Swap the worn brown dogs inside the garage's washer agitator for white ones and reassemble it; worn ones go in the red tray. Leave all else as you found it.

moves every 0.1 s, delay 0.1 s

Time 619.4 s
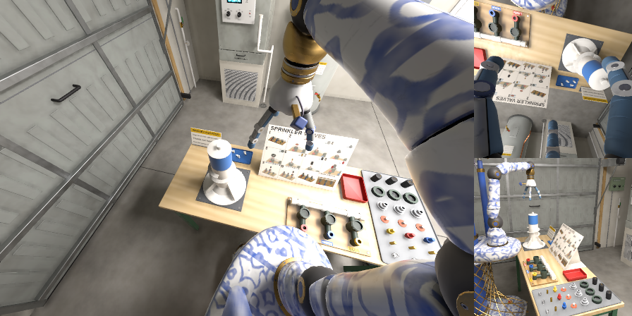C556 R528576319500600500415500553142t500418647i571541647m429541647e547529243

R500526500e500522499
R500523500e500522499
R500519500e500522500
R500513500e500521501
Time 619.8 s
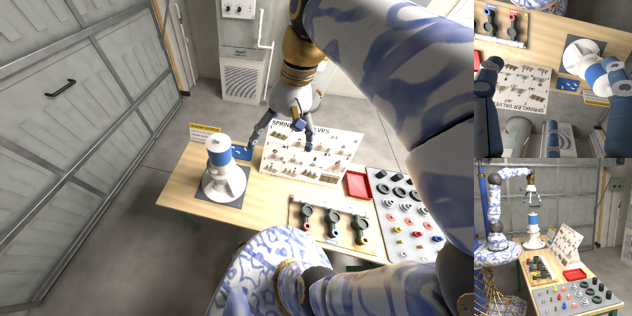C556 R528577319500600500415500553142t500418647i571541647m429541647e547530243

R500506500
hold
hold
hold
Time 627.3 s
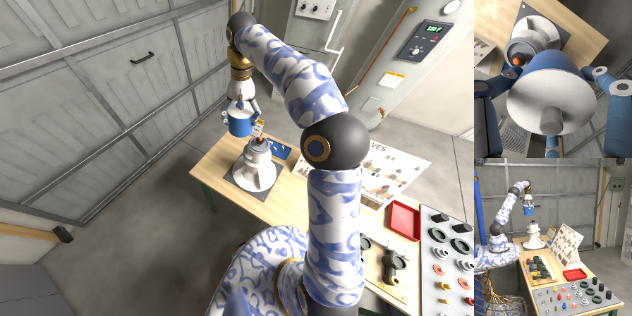C556 R498599361501600500415501553090t500445647i546525647m454525647e537553292

R465539509
R471545507
R478549505
R482550505501500501500
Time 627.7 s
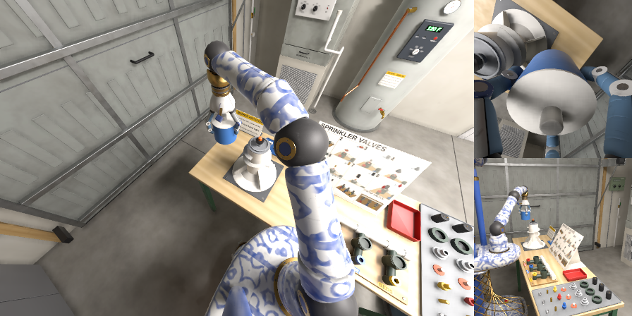C556 R485617364501600500415501553090t500445647i546525647m455525647e530560297

R485552504
R486552503
R487552503
R487552503
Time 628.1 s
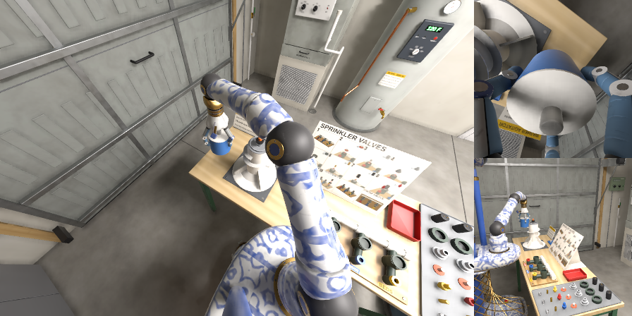C556 R480637366500600500415500553090t500445647i546525647m455525647e528565300

R486552504i482494498
R485552504
R487550503
R491547502
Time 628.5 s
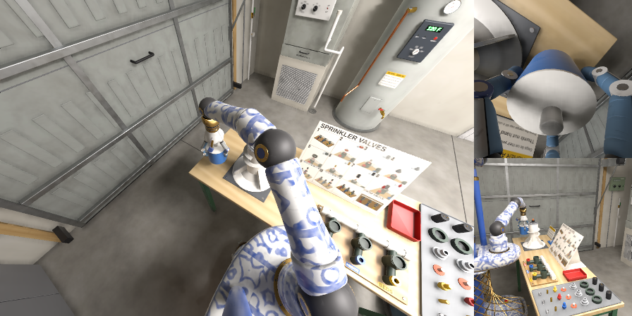C556 R474659367500600500415500553090t500445647i545525647m454525647e523575305

R496537501
R499526500
R500512500
R500503500
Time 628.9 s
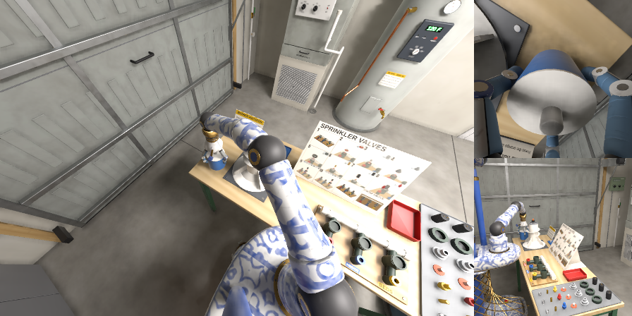C556 R472673368500600500415500553090t500445647i545525647m454525647e520583308

R500499500
hold
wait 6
R500501499
R500504499
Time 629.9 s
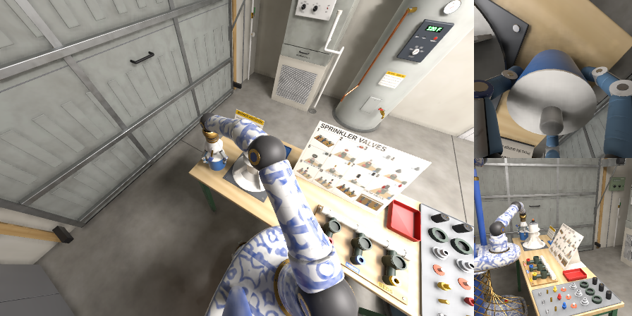C556 R472673368500600500415500553090t500445647i545525647m454525647e520583308

R501505499
R501505500
R500504500m518494498
R500504500
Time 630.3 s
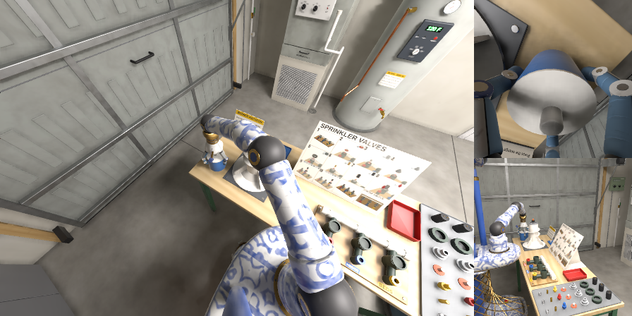C556 R472676368500600500415500553090t500445647i545525647m454525647e520584308

R500504499
R501505499
R500499500
hold
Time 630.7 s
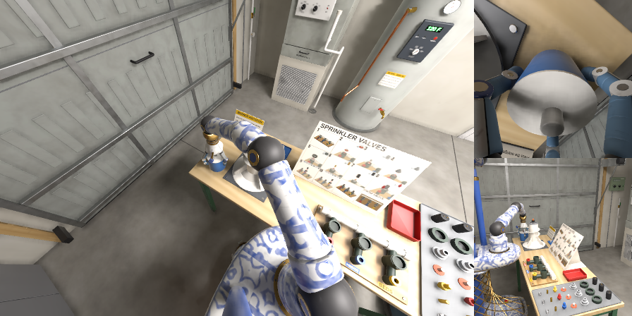C556 R472677368500600501415500553090t500445647i545526647m454526647e520585309

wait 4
Rt500506500i485494499m515495499
R500500499t500503500i494498500m506498500
Rt500499500i501500500m499500500
Ri501501500m499501500
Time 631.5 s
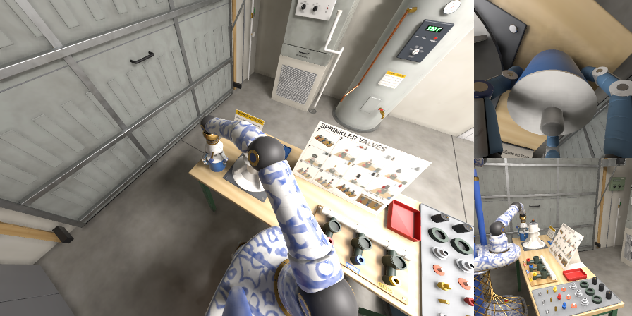C556 R472676367500600500415500553091t500445647i546526647m454526647e520585308

Rt500498500i501501500m499501500
Rt500498500i502501500m499501500
Rt500495500i504503500m496503500
Rt500490500i509506500m491506500
Rt500492500i509505500m491506500
Ri506504500
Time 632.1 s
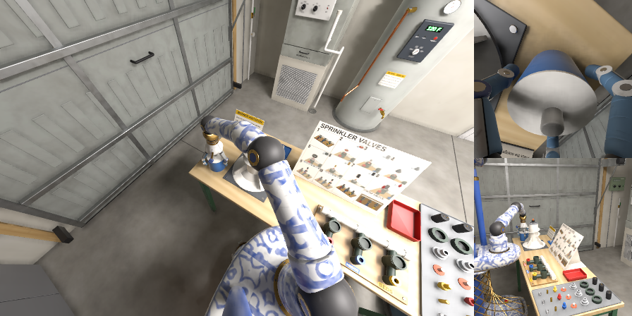C556 R472676367500600500415500553107t500437647i553530647m447530647e520585308

hold
hold
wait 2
R501499500
R501490500
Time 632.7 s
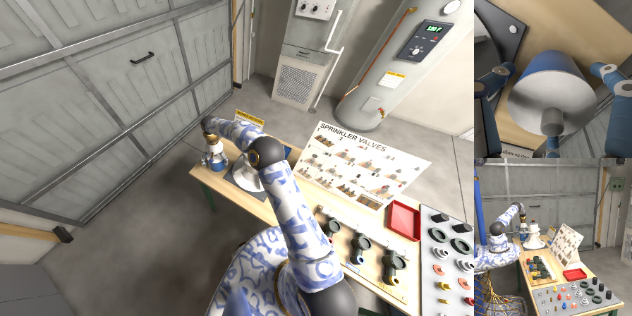C556 R472676367500600500415500553115t500434647i557533647m443533647e520584308

R500478500
R500467500
R500462500
R501459500499502500500
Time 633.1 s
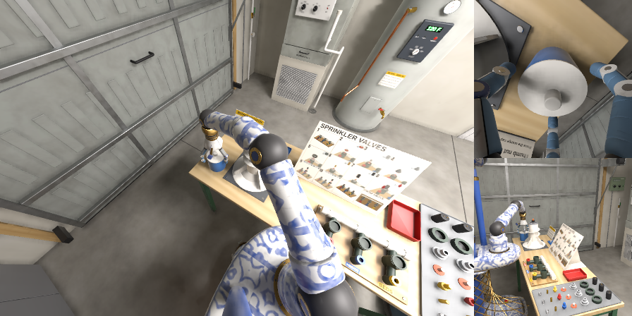C556 R472665367500600501415500553115t500434647i557533647m443533647e521579306

R502456499499504500500t500503500i499500500m501500500
R509453497500507500500t500509500i495497500m506497500
R518450493500511500500t500513500i491494500m510494500
R525449491500514500500i491494500m510494500
